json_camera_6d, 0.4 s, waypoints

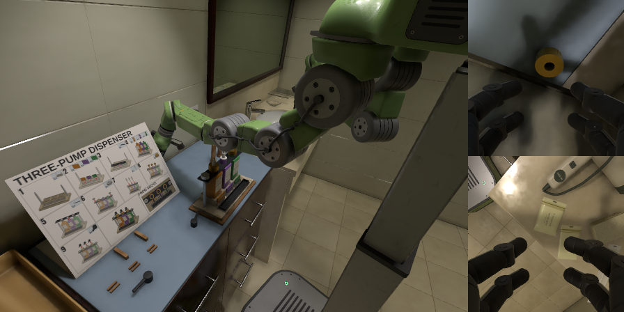R 353 -222 1219, -9 85 52, -32 -52 79, 36, tips 19 -26 147, 18 26 146, -18 27 146, -18 -26 147. L -342 19 1003, -47 74 49, -7 52 -85, 48, tips 18 32 147, 18 -32 146, -18 -31 146, -18 32 147. Base. Camera 650, 8 -85 -52
{"right": {"position": [0.353, -0.222, 1.219], "rotation": [-0.943, 0.095, -0.320, -0.321, -0.523, 0.789], "gripper": 0.036, "thumb": [0.019, -0.026, 0.147], "index": [0.018, 0.026, 0.146], "middle": [-0.018, 0.027, 0.146], "ring": [-0.018, -0.026, 0.147]}, "left": {"position": [-0.342, 0.019, 1.003], "rotation": [0.881, 0.429, 0.197, -0.065, 0.524, -0.849], "gripper": 0.048, "thumb": [0.018, 0.032, 0.147], "index": [0.018, -0.032, 0.146], "middle": [-0.018, -0.031, 0.146], "ring": [-0.018, 0.032, 0.147]}, "base": [0.000, 0.000, 0.000]}

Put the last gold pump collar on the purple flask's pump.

{"right": {"position": [0.352, -0.222, 1.219], "rotation": [-0.942, 0.097, -0.320, -0.322, -0.523, 0.789], "gripper": 0.037, "thumb": [0.018, -0.026, 0.147], "index": [0.018, 0.026, 0.146], "middle": [-0.018, 0.027, 0.146], "ring": [-0.018, -0.026, 0.146]}, "left": {"position": [-0.346, 0.038, 1.010], "rotation": [0.882, 0.432, 0.188, -0.071, 0.517, -0.853], "gripper": 0.047, "thumb": [0.018, 0.032, 0.147], "index": [0.018, -0.032, 0.146], "middle": [-0.018, -0.034, 0.147], "ring": [-0.018, 0.032, 0.146]}, "base": [0.000, 0.000, 0.000]}
